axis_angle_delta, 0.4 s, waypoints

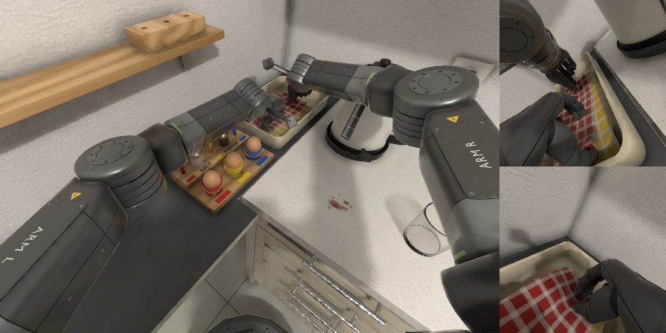R 752 -304 39, 26 4 -97, 79 -58 19, 10, tips 15 35 125, 24 60 125, 6 60 126, -10 40 66, -22 39 60. L 645 -200 28, 27 -3 -96, -68 71 -21, 59, tips 15 -10 124, 24 -83 125, 6 -83 125, -10 -40 66, -21 -39 59. Base. Head -11 46. Camera 94 -18 475, 65 -14 -75, -20 -98 1

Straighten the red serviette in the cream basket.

right position: -0.2 0.1 -0.1; rotation: 0.10 0.96 0.25 1.3; gripper: 1.0; thumb: 0.0 0.0 0.0; index: 0.0 0.0 0.0; middle: 0.0 0.0 0.0; ring: 0.0 0.0 0.0; little: 0.0 0.0 0.0
left position: 0.0 0.0 -0.1; rotation: -0.69 -0.72 -0.03 0.1; gripper: 6.0; thumb: 0.0 0.1 0.1; index: 0.0 0.0 0.0; middle: 0.0 0.0 0.0; ring: 0.0 0.0 0.0; little: 0.0 0.0 0.0
head: -0.1 0.1
